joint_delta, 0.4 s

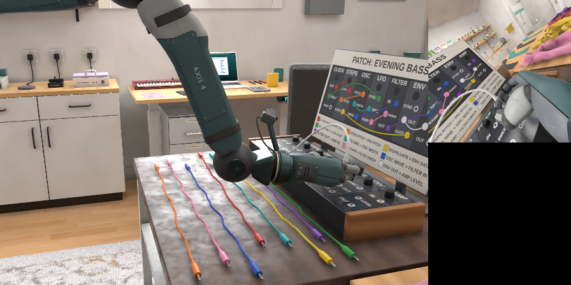R joints 33 73 85 -58 87, 693 -371 910, 98 8 -17, 7 -100 -7, 0, tips 18 37 106, 19 56 108, 6 45 63. Torso joints 705. Camera -10 -821 1188, 61 75 -28, 77 -63 -1

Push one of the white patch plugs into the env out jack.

R500499498523507500t501508497i501491495m500499499
